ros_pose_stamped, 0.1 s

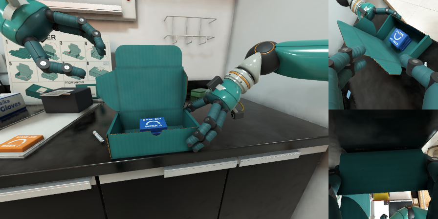R 486 -76 28, -9 73 -67, -99 -12 0, 112, tips 0 -66 147, 12 60 149, -12 64 148. L 496 133 186, 1 -83 -55, -59 44 -68, 52, tips 0 34 145, 12 -35 147, -12 -35 147. Base. Head -3 20. Camera 201 -5 181, 94 -5 -34, -6 -100 0
right_pose: {position: {x: 0.4859, y: -0.0761, z: 0.0279}, orientation: {x: -0.684, y: 0.608, z: 0.302, w: 0.267}}
right_gripper: {position: 0.1115}
right_thumb: {thumb_x: 0.0000, thumb_y: -0.0664, thumb_z: 0.1470}
right_index: {index_x: 0.0115, index_y: 0.0604, index_z: 0.1487}
right_middle: {middle_x: -0.0115, middle_y: 0.0640, middle_z: 0.1483}
left_pose: {position: {x: 0.4962, y: 0.1328, z: 0.1861}, orientation: {x: 0.274, y: -0.837, z: 0.452, w: 0.142}}
left_gripper: {position: 0.0516}
left_thumb: {thumb_x: 0.0000, thumb_y: 0.0341, thumb_z: 0.1454}
left_index: {index_x: 0.0115, index_y: -0.0346, index_z: 0.1466}
left_middle: {middle_x: -0.0115, middle_y: -0.0346, middle_z: 0.1466}
base: {forward: 0.0000, left: 0.0000, turn_left: 0.000}
head: {pan: -0.058, tilt: 0.351}

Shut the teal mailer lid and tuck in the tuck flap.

right_pose: {position: {x: 0.4859, y: -0.0763, z: 0.0276}, orientation: {x: -0.684, y: 0.608, z: 0.301, w: 0.267}}
right_gripper: {position: 0.0969}
right_thumb: {thumb_x: 0.0000, thumb_y: -0.0459, thumb_z: 0.1511}
right_index: {index_x: 0.0115, index_y: 0.0337, index_z: 0.1505}
right_middle: {middle_x: -0.0115, middle_y: 0.0500, middle_z: 0.1514}
left_pose: {position: {x: 0.5117, y: 0.1363, z: 0.1881}, orientation: {x: 0.319, y: -0.790, z: 0.492, w: 0.179}}
left_gripper: {position: 0.0447}
left_thumb: {thumb_x: 0.0000, thumb_y: 0.0291, thumb_z: 0.1444}
left_index: {index_x: 0.0115, index_y: -0.0306, index_z: 0.1456}
left_middle: {middle_x: -0.0115, middle_y: -0.0306, middle_z: 0.1456}
base: {forward: 0.0001, left: 0.0000, turn_left: 0.000}
